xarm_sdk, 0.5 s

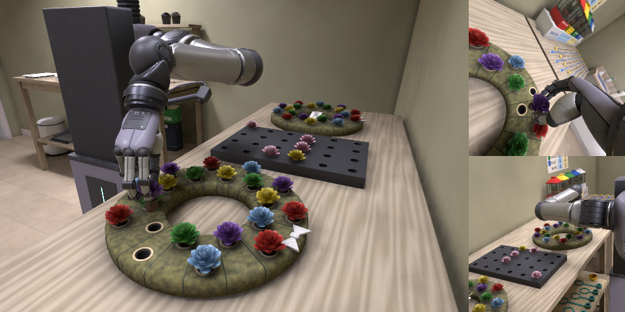R -410 -423 968, 0 1 -100, -95 -32 0, 35, tips 12 16 105, 20 64 105, 6 64 105, -8 36 48. Base. Camera -698 -695 1177, 84 38 -39, 41 -91 1
arm.set_servo_cartesian([-409.8, -423.2, 967.7, -179.9, 0.3, -71.2])
arm.set_gripper_position(373)
arm.move_thumb(12.2, 16.1, 104.7)
arm.move_index(20.4, 64.1, 105.3)
arm.move_middle(5.6, 64.1, 104.7)
arm.move_ring(-8.3, 35.5, 48.2)
base.move(0.0, 0.0, 0.0)

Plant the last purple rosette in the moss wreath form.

arm.set_servo_cartesian([-409.0, -422.5, 935.3, -179.9, 0.3, -71.2])
arm.set_gripper_position(215)
arm.move_thumb(13.0, 22.3, 104.0)
arm.move_index(20.1, 60.4, 105.0)
arm.move_middle(5.5, 61.4, 104.1)
arm.move_ring(-8.3, 35.5, 48.1)
